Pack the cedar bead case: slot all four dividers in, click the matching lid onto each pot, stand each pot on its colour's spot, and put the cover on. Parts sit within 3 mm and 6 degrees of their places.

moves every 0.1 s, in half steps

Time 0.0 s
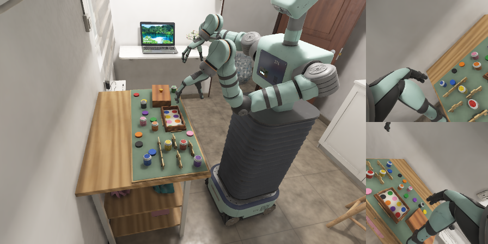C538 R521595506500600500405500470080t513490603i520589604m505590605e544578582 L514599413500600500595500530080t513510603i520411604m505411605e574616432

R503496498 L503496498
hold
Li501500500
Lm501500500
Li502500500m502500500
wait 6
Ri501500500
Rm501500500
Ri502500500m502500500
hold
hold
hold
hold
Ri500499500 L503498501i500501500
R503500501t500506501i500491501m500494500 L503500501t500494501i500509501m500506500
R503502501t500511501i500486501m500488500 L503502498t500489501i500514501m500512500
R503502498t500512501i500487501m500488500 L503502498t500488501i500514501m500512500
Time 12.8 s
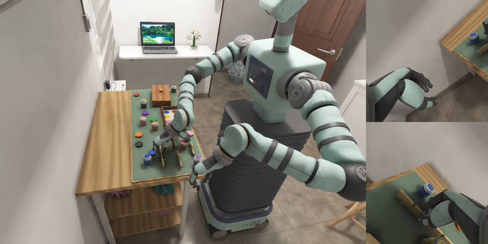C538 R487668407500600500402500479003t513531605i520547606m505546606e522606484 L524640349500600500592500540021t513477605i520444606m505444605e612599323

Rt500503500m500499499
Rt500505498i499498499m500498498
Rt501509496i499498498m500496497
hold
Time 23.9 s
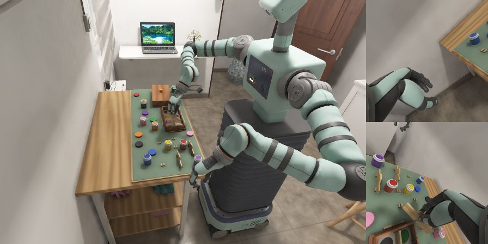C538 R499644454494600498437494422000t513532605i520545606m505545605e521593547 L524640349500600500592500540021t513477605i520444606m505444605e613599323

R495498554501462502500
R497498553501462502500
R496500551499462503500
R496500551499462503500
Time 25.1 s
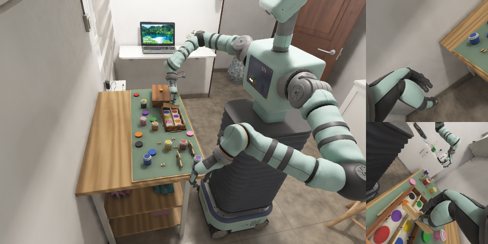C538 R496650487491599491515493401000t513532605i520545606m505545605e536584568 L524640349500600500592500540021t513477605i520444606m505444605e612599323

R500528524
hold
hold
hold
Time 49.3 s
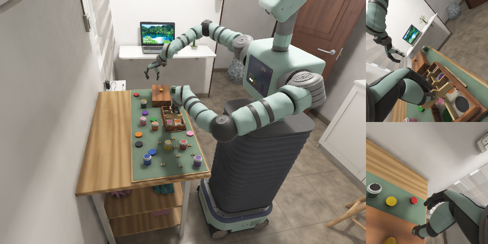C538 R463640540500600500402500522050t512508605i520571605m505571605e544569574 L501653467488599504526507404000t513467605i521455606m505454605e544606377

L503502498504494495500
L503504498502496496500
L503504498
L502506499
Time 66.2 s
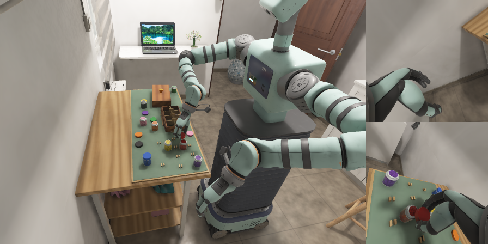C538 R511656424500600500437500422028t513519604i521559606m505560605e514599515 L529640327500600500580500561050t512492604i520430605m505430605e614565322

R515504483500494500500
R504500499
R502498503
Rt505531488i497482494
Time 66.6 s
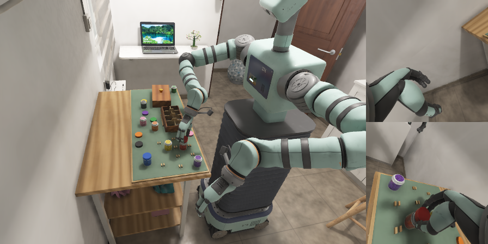C538 R513657421500600500439500421028t513519604i521559606m505560605e514600513 L529640328500600500580500560050t512492604i520430605m505430605e614565322

hold
hold
R499498503
hold
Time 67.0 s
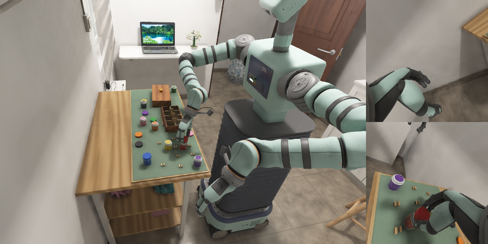C538 R512657421500600500439500421028t515518604i521559605m505559605e514600513 L529640327500600500580500561050t512492604i520430605m505430605e614565322

hold
hold
R501504504498500501500t501531488
R501512504496500501500
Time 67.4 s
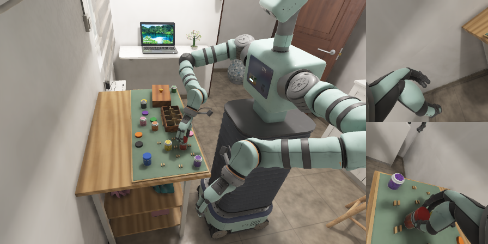C538 R512659422500600499439499421028t515518604i521559605m505559605e514600513 L529640328500600500580500561050t512492604i520430605m505430605e614565322

R499514503
R499512503
R502510503
R502510503
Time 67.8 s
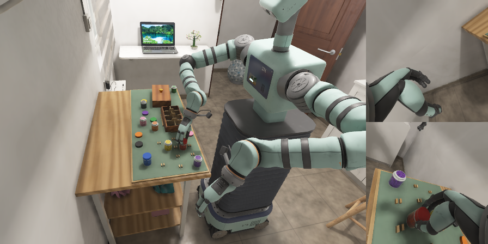C538 R512662422500600498439499421028t514518604i521559605m505559605e515603514 L529640328500600500580500561050t512492604i520430605m505430605e614565322

R501510502
R501512502
R502512503
R501510504
hold
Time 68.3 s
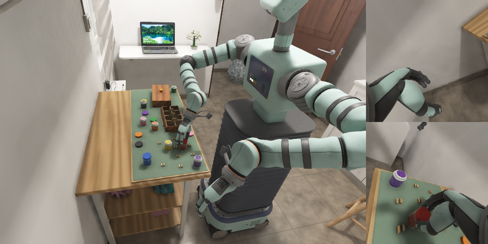C538 R512662421500600498439498421028t513518604i521558605m505559604e515604514 L529640328500600500580500561050t512492604i520430605m505430605e613565322

hold
R501506504t502525492i497487496m500489496
R501504504t500509498i499496499m500496499
R501502504t500499500i500501500m500501500
R501498504t500499500m500501500
R502496503t500499500i500501500m500501500
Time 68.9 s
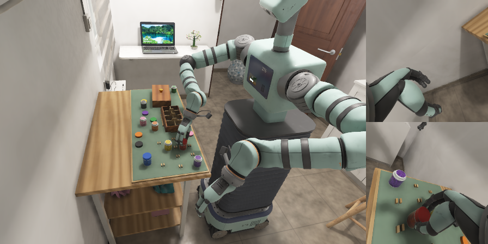C538 R512662422500600498439499421033t513515604i521561605m505561605e515603514 L529640327500600500580500561050t512492604i520430605m505430605e614565322

R502494503t500498500i500502500m500502500
R502492503t500494500i500505500m500506500
R502490503t500491500i500511500m500512500
R501478502t499493500i499508500m500508500
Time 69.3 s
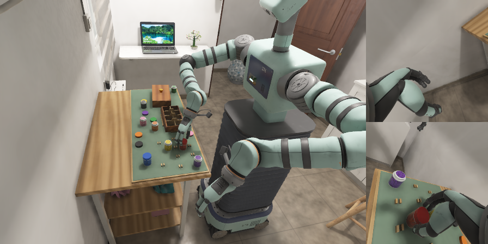C538 R512661422500600498439499421047t513509604i521569605m505569605e515603514 L529640328500600500580500560050t512492604i520430605m505430605e614565322

R503468505t499497500
R512472528
R519482557e497482546
R526490574503500501500t500501500
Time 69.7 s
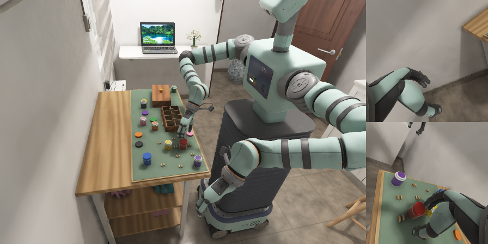C538 R515656430500600498439498421051t513507604i520571605m505571605e514599520 L529640327500600501580500560050t512492604i520430605m505430605e614565322

R529498582
R529514582
R526528574
R518540551
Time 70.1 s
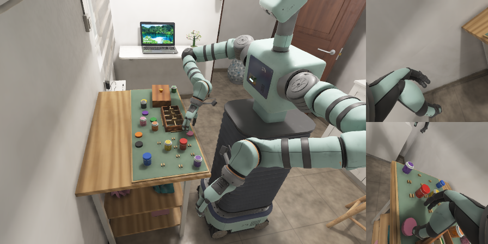C538 R521660446500600499439499421050t513508604i520571605m505571605e518600535 L529640328499600500580500560050t512492604i520430605m505430605e614565322

R508544526
R505526511
R503508505
hold
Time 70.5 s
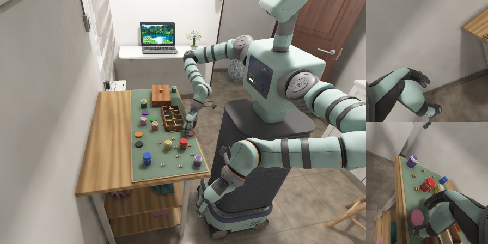C538 R521665448500600499439499421050t513508604i520571605m505571605e520604538 L529640327500600500580500561050t512492604i520430605m505430605e614565322

hold
R503512501t500503500i500497500m501498500
R503524501t500505500i500495500m501495500
R503522501502500499500t500505500i500495500
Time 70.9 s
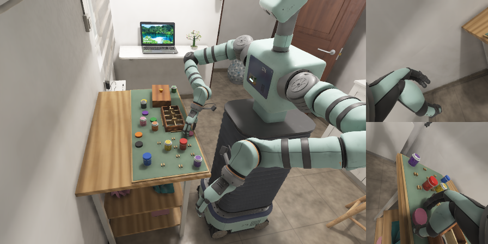C538 R522669448500600500439500421044t513511604i520567605m506568605e521606538 L529640328500600500580500560050t512492604i520430605m505430605e614565322

R501514502t500505500i500495500m500495500
R501508502t500504500i500495500m500495500
Rt500504500i500495500
Rt500504500i500495500m500496500
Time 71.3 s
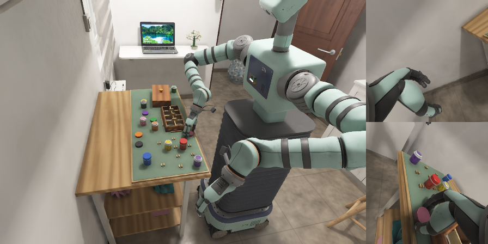C538 R522671448500600500439500421034t513515604i520562605m506563605e522608537 L529640328500600500580500560050t512492604i520430605m505430605e614565322

Rt500504500i500495500m500496500
Rt500499500i500501500m500496500
Rt500507499i500497499m500498499
R499492503t501520495i499491498m499493498
R495470503498502501500t503531490i498485496m499488496
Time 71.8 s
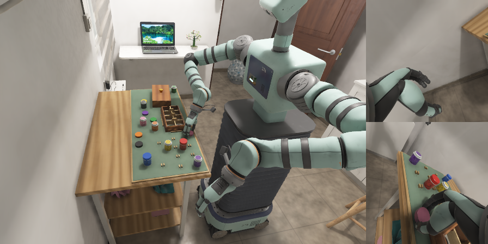C538 R521670448500600500439500421030t512518604i520560605m505561605e521607537 L529640328500600500580500561050t512492604i520430605m505430605e614565322

R485448506498504501500t503531489i498484496m499486495e486460505
R457438512500506500500t503531488i498483495m500484494
R430440518500506500500t503530489
R412454524500506500500
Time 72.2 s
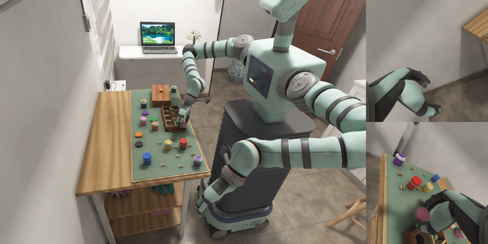C538 R510657450500600500436500423029t513519604i520560605m506561605e519596540 L529640327500600500580500561050t512492604i520430605m505430605e614565322

R404470526500508500500
R400482527500508500500
R397490526500506500500
R398494528501508502500
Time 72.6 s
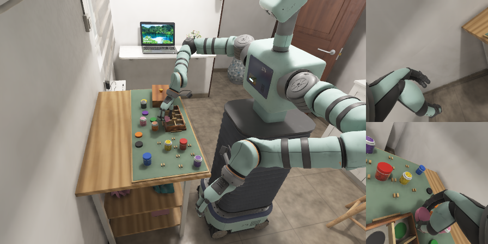C538 R487655456501600500432501427029t513519604i520560605m506561605e518588543 L529640328500600500580500561050t512492604i520430605m505430605e614565322

R398496528499508503500
R400500527498508501500
R401504526501508502500e489492473
R415510524501506502500
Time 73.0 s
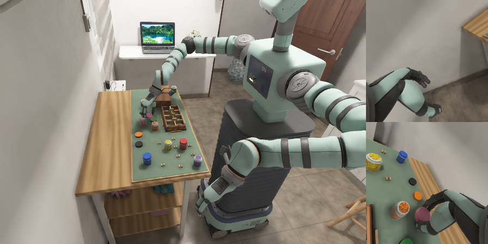C538 R465656462501600500427501431029t513519604i520560605m506561605e516586539 L529640328500600500580500561050t512492604i520430605m505430605e614565322

R435512518499504503500
R466510511
R492502506501502502500
hold
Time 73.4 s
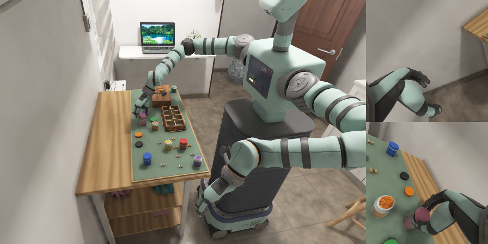C538 R458657464500600500426500432029t513519604i520560605m506561605e515587536 L529640328500600500580500560050t512492604i520430605m505430605e614565322

R503498501
hold
R503500501498500501500
R504506502497500502500
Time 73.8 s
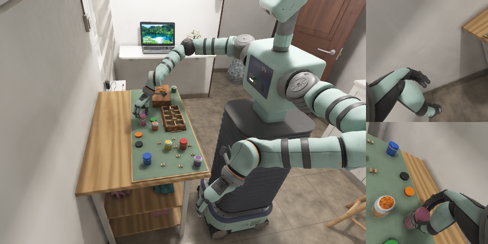C538 R458658464499600500426499433029t513519604i520560605m506561605e515588536 L529640328500600500580500561050t512492604i520430605m505430605e614565322

R506512501496500505500
R506514501
R504512502
R503508501
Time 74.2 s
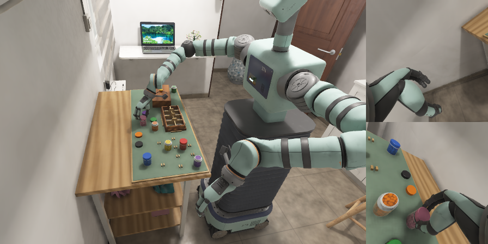C538 R458661464497600499426497432029t513519604i520560605m506561605e516590536 L529640328500600500580500561050t512492604i520430605m505430605e614565322

R503508501
R502510503
R502514503
R502514503
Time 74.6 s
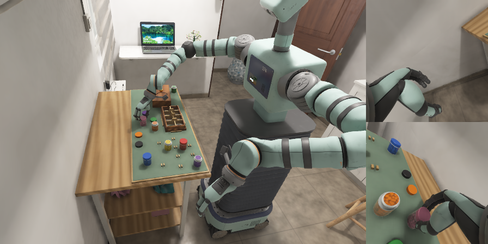C538 R458662464497600498426496433029t512518604i520559605m506561604e516591536 L529640328499600500580500561050t512492604i520430605m505430605e614565322

Rt504531489
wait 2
R502508503t502517496i499492498m499492498
R502506503t499500500i500500501m500499500
R501504502t500499500i500501500m500501500
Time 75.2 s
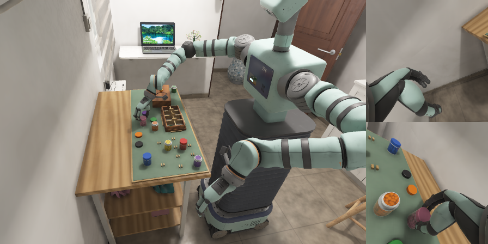C538 R458662463497600498426497432032t512516604i520560605m506561605e516591536 L529640328500600500580500561050t512492604i520430605m505430605e613565322

R502500503t500499500i500502500m501502500
R502494503t500499500i500502500m500502500
R502490503t500498500i500503500m500503500
R504490502t500491499i500508500m500508500
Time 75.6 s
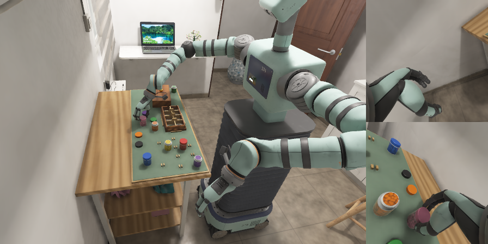C538 R458662464497600499426497433037t512514604i520563605m506564605e516591536 L529640328500600500580500561050t512492604i520430605m505430605e614565322

R504490502t501492500i500508500
R501480502t501495500
R501468494m499502500
R498464465
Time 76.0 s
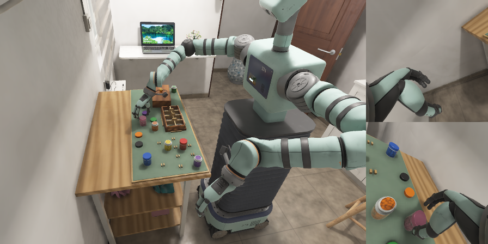C538 R458657462497600499426497433050t513508604i520570605m506571605e516589537 L529640328500600500580500561050t512492604i520430605m505430605e614565322

R496472433502500499500
R494494410502500496500m500500501
R492520406e486520401
R496544433e495530418
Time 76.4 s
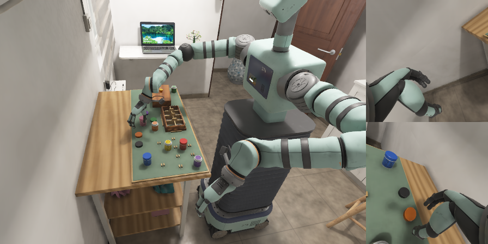C538 R456659443500600500426500432050t513508604i520570605m505571605e512590520 L529640327500600500580500561050t512492604i520430605m505430605e614565322

R499556467500500500500
R500536490
hold
hold
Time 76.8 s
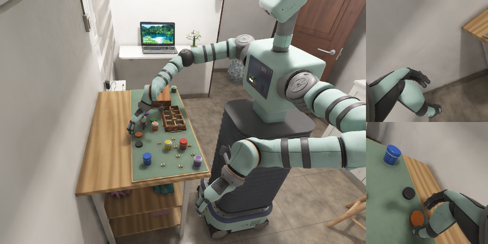C538 R456665441500600500426500432050t513508604i520570605m505571606e513595513 L529640328500600500580500560050t512492604i520430605m505430605e614565322

hold
R504514502t500503500i500497500m500497500
R502526503t500506500i500495500m500495500
R502524503i500495500m500495500
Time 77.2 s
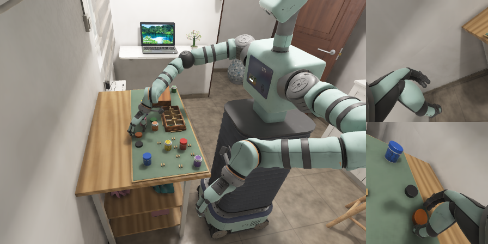C538 R456669441500600500426500432043t513511604i520567605m505567606e513597512 L529640327500600500580500561050t512492604i520430605m505430605e614565322

R502516503t500505500i500495500m500495500
R502506503500500500500t500504500i500495500m500494500
Rt500504500i500495500m500494500
Rt500504500i500495500
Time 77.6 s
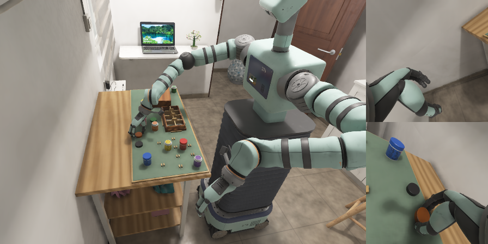C538 R456671441500600500426500432034t513515604i520562605m505562606e514599512 L529640328500600500580500561050t512492604i520430605m505430605e614565322

Rt500501500i500495500m500494499
Rt500499500i499500500m500494499
Rt500506499i499497499m500497499
R502494503t501520496i499492498m500493498
R505476504t503531490i499486496m499488495
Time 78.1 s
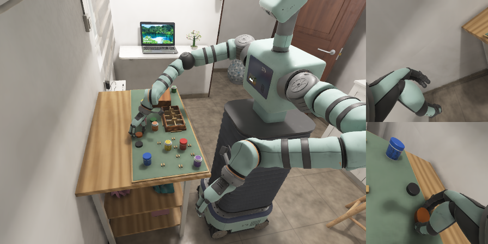C538 R456671441500600500426500432031t513516604i520560605m505560605e514599512 L529640328500600500580500561050t512492604i520430605m505430605e614565322

R509452506t503532488i498484495m499485494
R522436519t503531489i498483495m499484494
R542432530m500484494
R559452544
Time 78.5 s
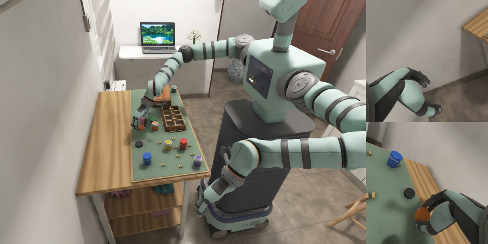C538 R460659444499600500426499432028t513518604i520559605m504560605e512591521 L529640328500600501580500560050t512492604i520430605m505430605e614565322

R570480554
R567498549
R552506537
R529506521
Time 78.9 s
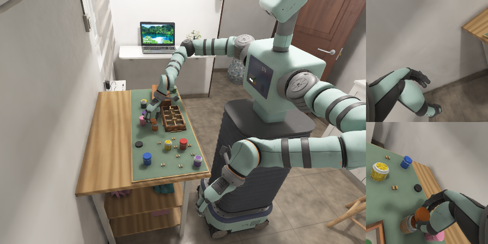C538 R474657454499600500426499432028t513518604i521559605m505560605e515589536 L529640328500600500580500561050t512492604i520430605m505430605e614565322

R510500508
hold
hold
R502506503499500498500e499498496
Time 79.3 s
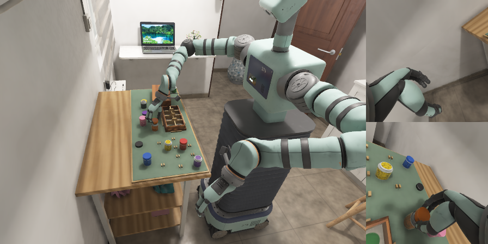C538 R475658454500600500426500432028t513518604i521559605m505560605e516589537 L529640328500600500580500561050t512492604i520430605m505430605e614565322

R502512503
R504512502497500499500
R503512501
R501510502
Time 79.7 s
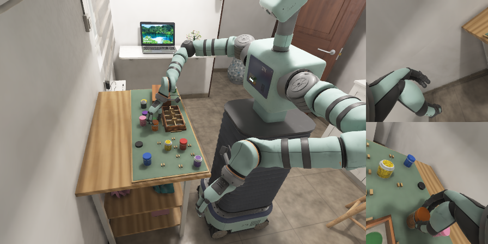C538 R475661454501600498426500432028t513518604i521559605m505560605e516590536 L529640328500600500580500561050t512492604i520430605m505430605e614565322

R501510502
R502510503
R502514503
hold
